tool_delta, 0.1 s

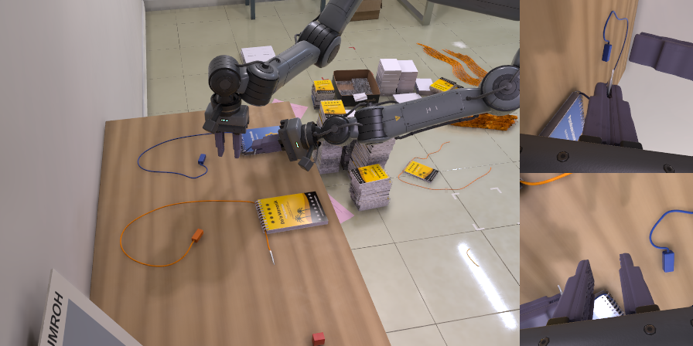R -81 753 949, 0 100 0, -99 0 17, 30. L -12 770 986, -93 34 16, -34 -94 6, 3. Base. Camera 830, -1 66 75, 100 1 0

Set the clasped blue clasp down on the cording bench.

R489543511500500500500 L500500500500500500497 B500500500
